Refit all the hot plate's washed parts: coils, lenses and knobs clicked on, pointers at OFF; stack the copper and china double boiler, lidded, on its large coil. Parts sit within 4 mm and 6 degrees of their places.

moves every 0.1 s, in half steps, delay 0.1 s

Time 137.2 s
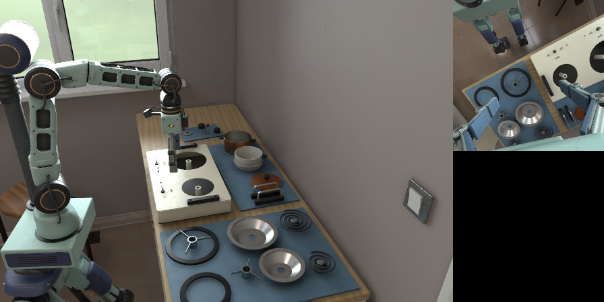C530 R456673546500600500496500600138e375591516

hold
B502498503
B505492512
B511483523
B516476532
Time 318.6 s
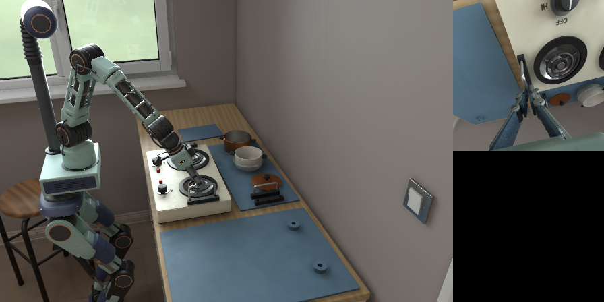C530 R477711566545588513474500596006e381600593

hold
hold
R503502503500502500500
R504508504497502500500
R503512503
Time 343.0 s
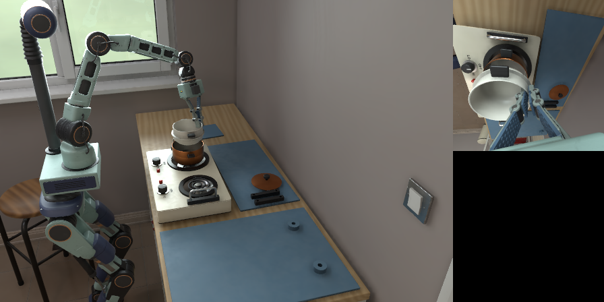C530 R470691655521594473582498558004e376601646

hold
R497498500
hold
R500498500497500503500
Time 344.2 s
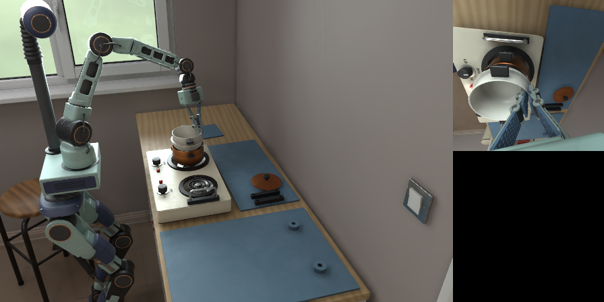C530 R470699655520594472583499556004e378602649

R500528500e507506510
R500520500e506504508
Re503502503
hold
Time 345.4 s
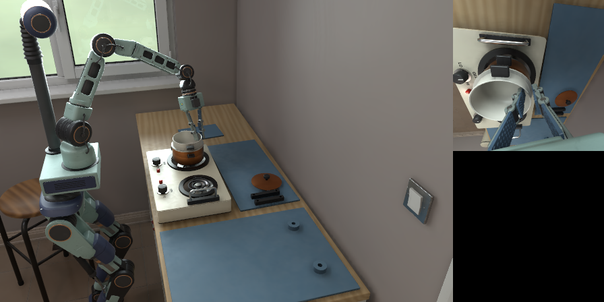C530 R470705655519594473583499556020e379603650

R500452500499496499524
R504438498499492499500
R519442491499484499500
R544466478496474499500
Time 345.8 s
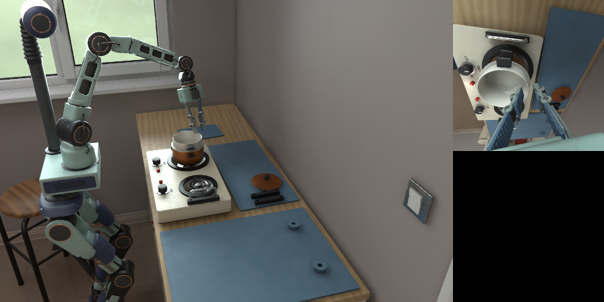C530 R470694654522594473580499560034e377601647

R567498469494468497500
R581526466497468497500
R585542461497472497500
R590548458497472494500
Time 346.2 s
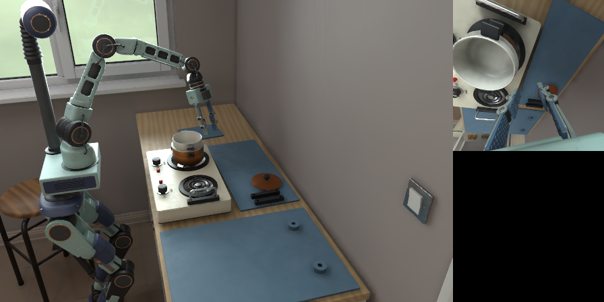C530 R485694647529593476565500576044e382603645

R588548461497472494500
R586544460498472496500
R586546460500470494500
R588546458500470494500
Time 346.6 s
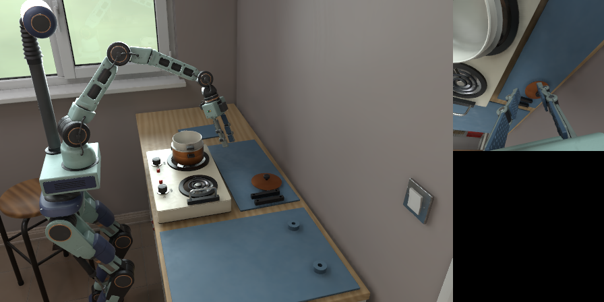C530 R504705639535592481547500588044e396610643

R588546461500472494500
R588546461500472494500
R588546461498470493500
R585546461498472493500
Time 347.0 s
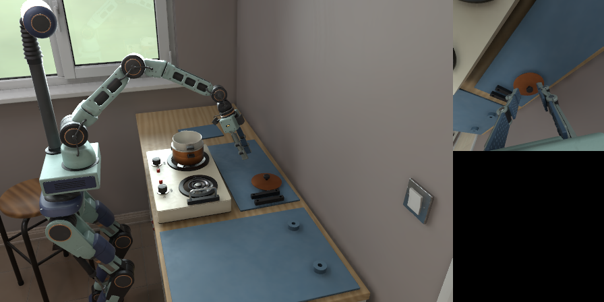C530 R523715630541590488527500596044e411620636

R583548463500472494500
R575550466503472494500
R556550475503478494500
R526546489501486496500
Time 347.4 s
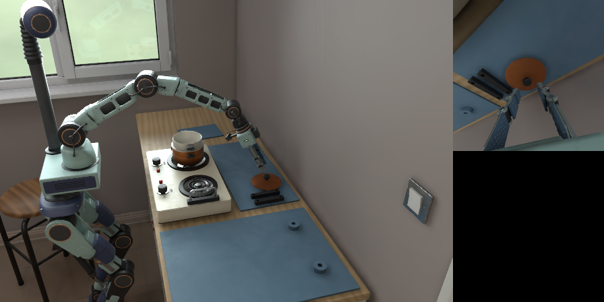C530 R540725622546589497507499600044e424634624

R507532501500492497500
R501514501
hold
R500500500
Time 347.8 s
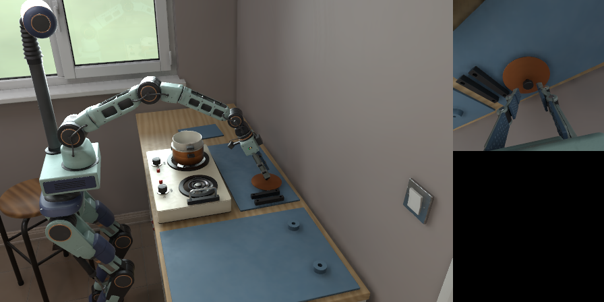C530 R543731621547588500502499600044e427639620

hold
R500506500
R501518501
R500528503
R500530503
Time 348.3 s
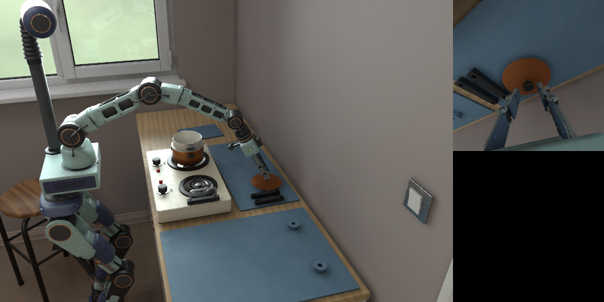C530 R543733622547588500502499600044e428640620

R500522500
R500510500
hold
R500498500500500500471
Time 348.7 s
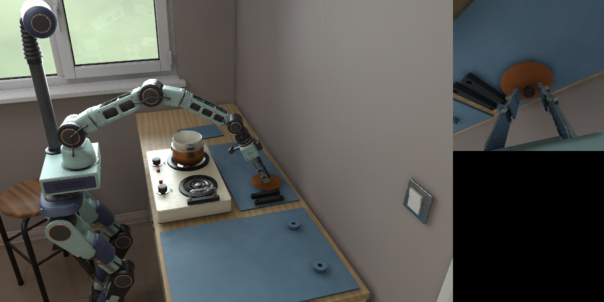C530 R543737622547588500502499600044e429642621

hold
hold
hold
hold
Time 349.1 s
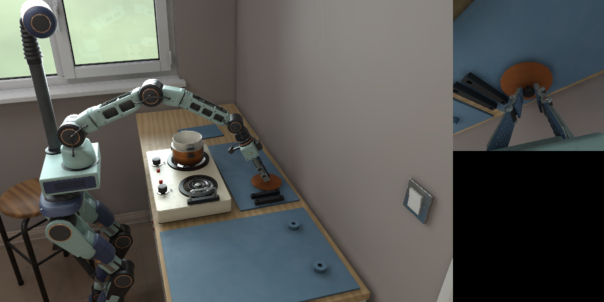C530 R543737622547588500502499600027e429642621

hold
hold
hold
hold
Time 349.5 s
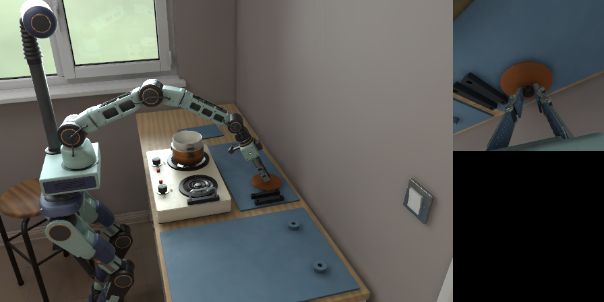C530 R543737622547588500502499600026e429642621

hold
R500480500
R499456501
R494426503
R486410503
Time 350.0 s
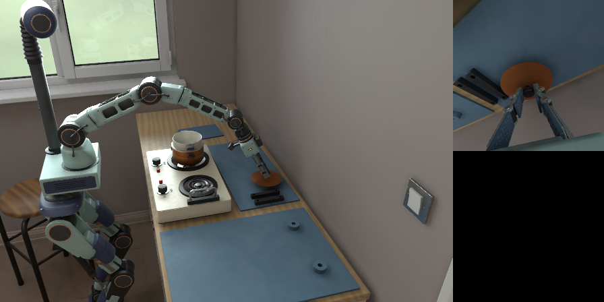C530 R542731622547588500502499600026e428640621

R475402507
R462404509
R448410515
R434420518
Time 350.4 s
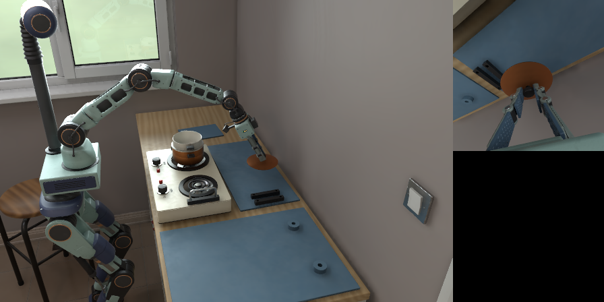C530 R534707624547588500502499600026e416623622

R423432521
R415446525
R406458528
R401468528
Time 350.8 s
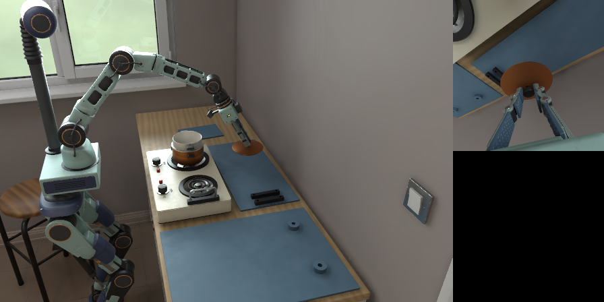C530 R518696628548588500502499600026e404611623

R399472527
R398476528
R399478529
R399478529
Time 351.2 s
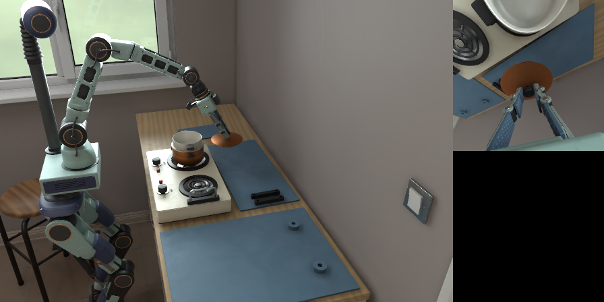C530 R496690634548588500502499600026e384599624

R399478529
R401478528
R399478529
R399480529
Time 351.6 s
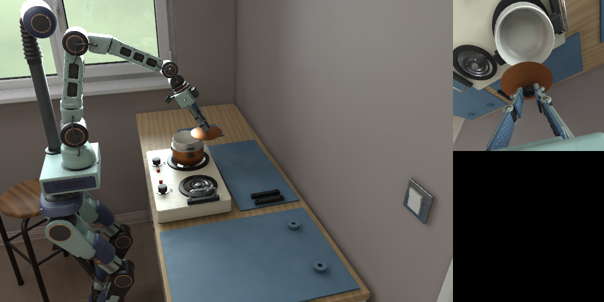C530 R474685640548588500502499600026e364592621

R409500528
R426522521
R458536513
R485538505
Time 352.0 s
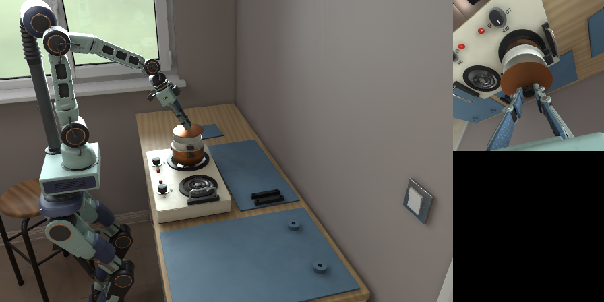C530 R456686645548588500502500600026e349590616

R497526503
hold
hold
hold
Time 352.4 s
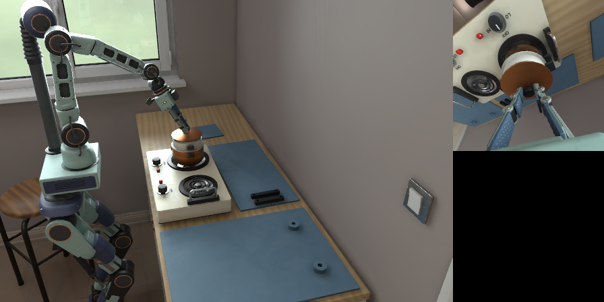C530 R455691646547588500502499600026e350590617

R501506499
R501514499
R501518499
R500516500
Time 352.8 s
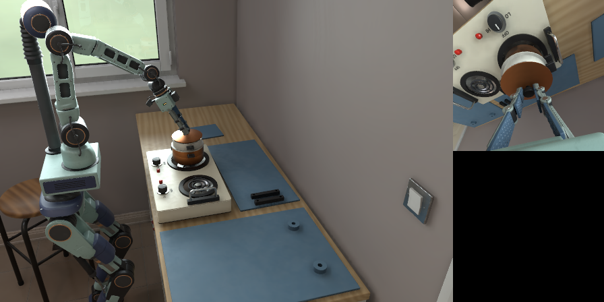C530 R456693645547588500502499600026e350590617

hold
hold
R500502500500498500516
hold
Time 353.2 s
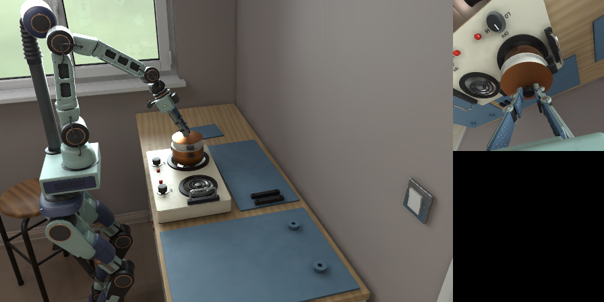C530 R456694645547588500502499600026e351590617

hold
hold
R500496500
R500480500
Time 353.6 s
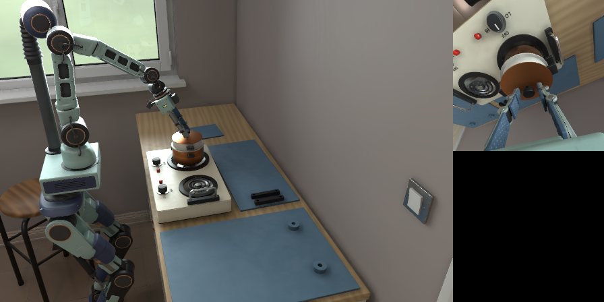C530 R456694645547588500501499600042e351590617

R500460500
R500442500
R500426500
R493418496
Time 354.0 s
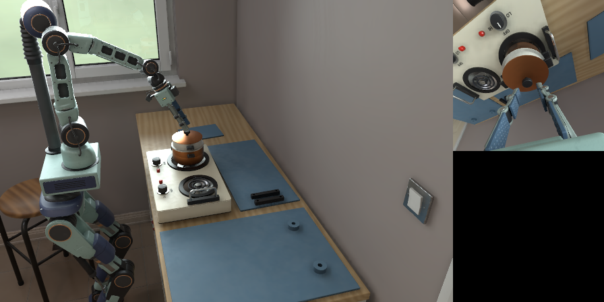C530 R456685645547588500501499600042e348590616

R486414495500500500518
R479434494
R479456494
R487480496
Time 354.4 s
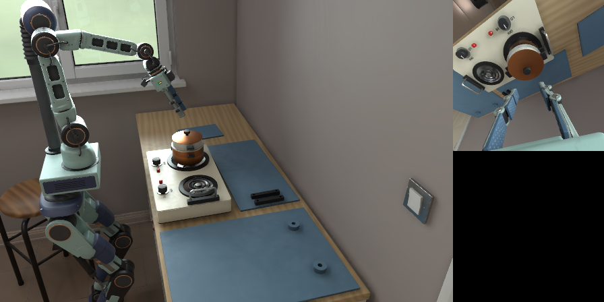C530 R452668644547588500501499600059e340591612

hold
hold
R500502500
hold
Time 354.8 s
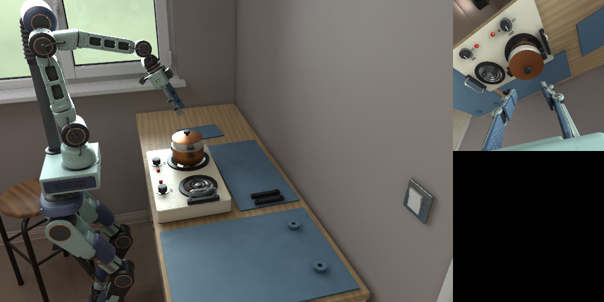C530 R451667644547588500501499600060e338591611

hold
hold
hold
hold
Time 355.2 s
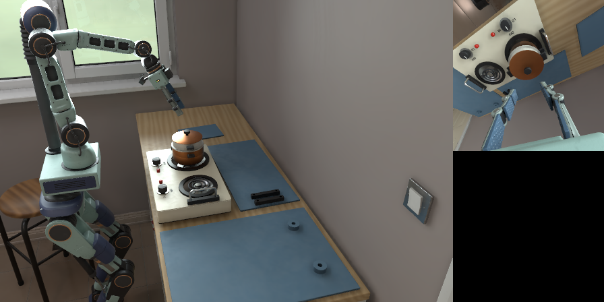C530 R451667644547588500501499600060e338591611

hold
hold
hold
hold
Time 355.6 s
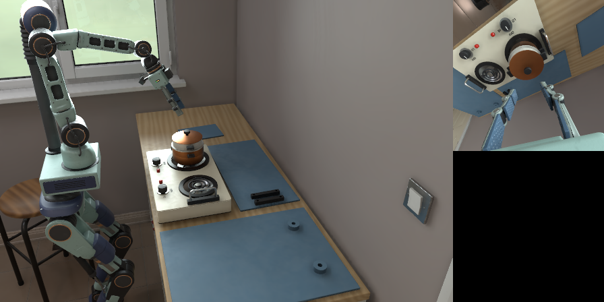C530 R451667644547588500501499600060e338591611

done
